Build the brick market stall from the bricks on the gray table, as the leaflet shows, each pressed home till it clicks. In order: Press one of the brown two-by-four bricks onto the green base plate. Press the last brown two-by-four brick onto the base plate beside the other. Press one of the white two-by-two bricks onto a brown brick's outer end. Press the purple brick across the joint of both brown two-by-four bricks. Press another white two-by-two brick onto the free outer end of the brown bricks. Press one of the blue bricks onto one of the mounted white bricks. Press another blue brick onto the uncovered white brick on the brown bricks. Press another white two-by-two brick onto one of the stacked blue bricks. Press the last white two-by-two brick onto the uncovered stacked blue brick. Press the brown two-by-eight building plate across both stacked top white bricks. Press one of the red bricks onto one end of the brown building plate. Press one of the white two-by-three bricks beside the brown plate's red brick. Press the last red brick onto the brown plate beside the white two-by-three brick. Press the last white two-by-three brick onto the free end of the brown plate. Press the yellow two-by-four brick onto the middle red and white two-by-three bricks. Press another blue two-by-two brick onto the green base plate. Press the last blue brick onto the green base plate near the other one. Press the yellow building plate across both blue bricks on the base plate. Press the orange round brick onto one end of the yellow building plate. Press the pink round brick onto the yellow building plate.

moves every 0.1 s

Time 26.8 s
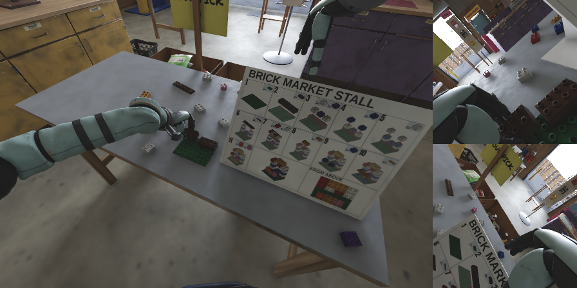C549 R542535334500600500509500600081t513490603i518589604m503590605e606511280 L477609357517598510459516410026t512481604i517443605m503443605e403562283

L502500497501499500500
L503500496
L503500496501500499500
L502502497
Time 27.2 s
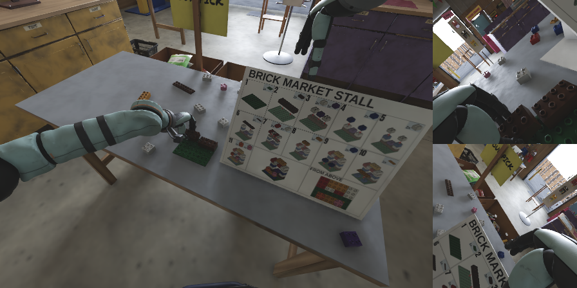C549 R542535334500600500509500600081t513490603i518589604m503590605e606511280 L478610356518598511460517410026t512481604i517443605m503443605e403564283

L501503498
L500502499
L500501499
L501500499
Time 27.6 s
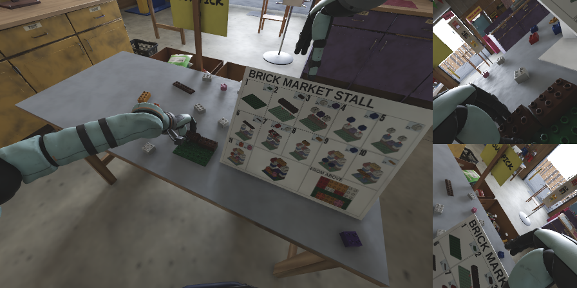C549 R542535334500600500509500600081t513490603i518589604m503590605e606511280 L478612356518598511460518410026t512481604i517443605m503443605e404565283

L502499500
L502498500
L502498500500500501500
L503499500498500505500e509492508
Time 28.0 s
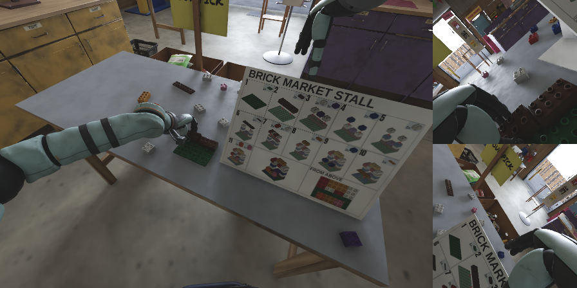C549 R542535334500600500509500600081t513490603i518589604m503590605e606511280 L479612356518598511459517410026t512481604i517443605m503443605e405565283

L503500500495500509500t503473491m501511496
L504500500494500511500
L504500501495500511500
L502501500497500506500
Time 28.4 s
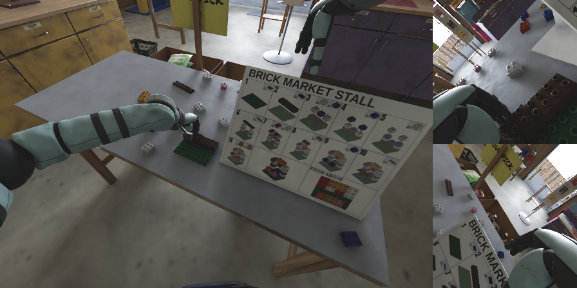C550 R542535334500600500509500600081t513490603i518589604m503590605e605511280 L480613357502600503458504409026t512481604i517443605m504443605e411559288

L500502499
hold
hold
hold
Lt504468488i500520493m500512495
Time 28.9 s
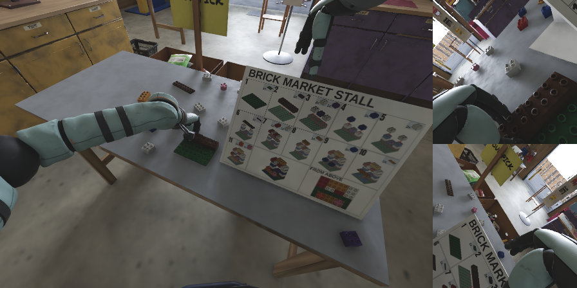C549 R542535334500600500509500600081t513490603i518589604m503590605e605511280 L480613357501600502458502409026t512481604i517443605m504443605e412559289

L499502499t506460481i499526489m500515493
L499503499t506459480i499527488m500516493
L500505498
L500509498t505459479
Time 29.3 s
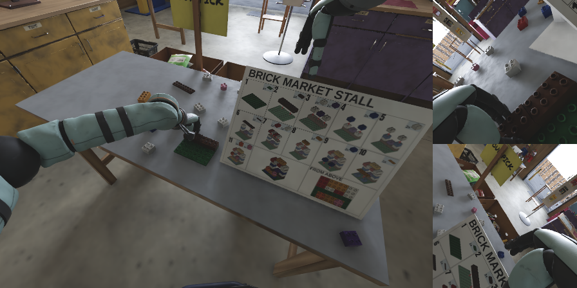C549 R542535334500600500509500600081t513490603i518589604m503590605e605511281 L480613357501600502458503409025t512481604i517443605m503443605e412560289

L499512499
L499512499
hold
hold
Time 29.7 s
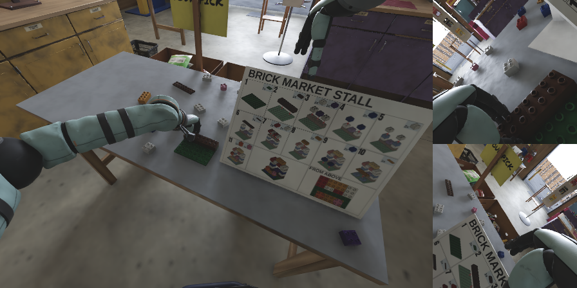C549 R542535334500600500509500600081t513490603i518589604m503590605e605511282 L480614358501600503458503409025t512480604i517443605m503443605e413561290

R500500502499501501500
R502502505497503506500
R505504511494507515500e507506497
R510507518490513526500e513510493
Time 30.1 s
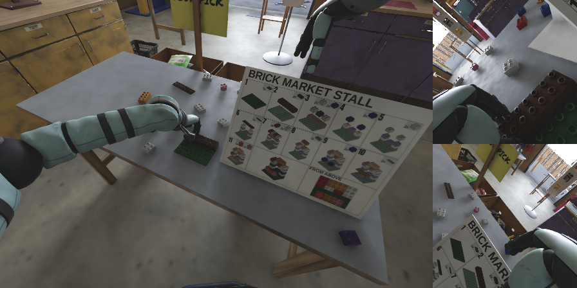C549 R543537338483598493517510598081t513490603i518589604m503590605e607513281 L480615358501600503458503409025t512480604i517443605m503443605e413561290

R515505525488520536500e515513492
R523500533487527545500e519517488
R533493540487534551500e520517485
R546485545489538554500e520516482
